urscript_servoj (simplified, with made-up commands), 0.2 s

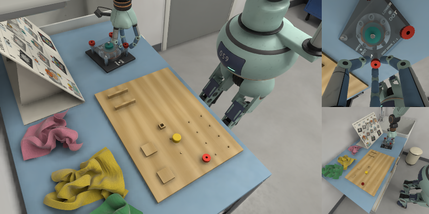R joints 26 34 105 5 35 130, 429 -214 66, 0 0 -100, -94 -35 0, 26, tips 0 -22 146, 18 11 147, -18 10 146. Torso joints 289. Base. Camera 740 479 606, -38 -52 -77, -85 53 6
servoj([0.4459, 0.5865, 1.8325, 0.0878, 0.6166, 2.2733])
rq_move(208)
set_thumb([0.000, -0.022, 0.146])
set_index([0.018, 0.011, 0.147])
set_middle([-0.018, 0.010, 0.146])
set_torso([0.289])
set_base([0.000, 0.000, 0.0000])

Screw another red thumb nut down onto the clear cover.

servoj([0.4472, 0.5854, 1.8349, 0.0882, 0.6143, 1.7473])
rq_move(205)
set_index([0.019, 0.012, 0.147])
set_base([0.000, 0.000, -0.0001])
